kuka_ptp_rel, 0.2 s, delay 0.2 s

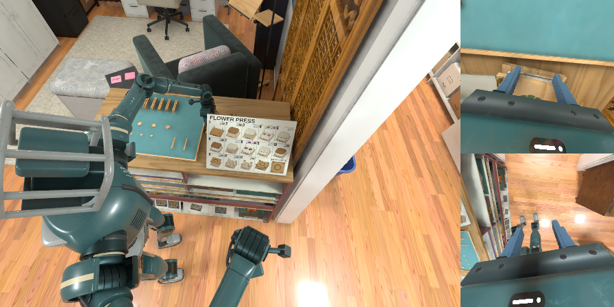R joints 133 51 -112 103 -62 96 49, 420 -244 1243, 0 0 -100, -1 -100 0, 58. L joints 84 70 -113 66 101 -63 -34, 439 558 910, 0 -1 -100, 48 88 -1, 65. Torso joints 497. Base. Camera 350 -318 1952, 13 51 -85, 97 -23 1

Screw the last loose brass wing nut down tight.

R: PTP_REL {A1 -0.16, A2 0.05, A3 -0.07, A4 -0.25, A5 -0.09, A6 -0.03, A7 -0.30}
L: PTP_REL {A1 0.04, A2 -0.13, A3 -0.02, A4 0.00, A5 -0.09, A6 -0.08, A7 0.17}
SET_base({forward 3.6, left -1.8, turn_left 0.06})
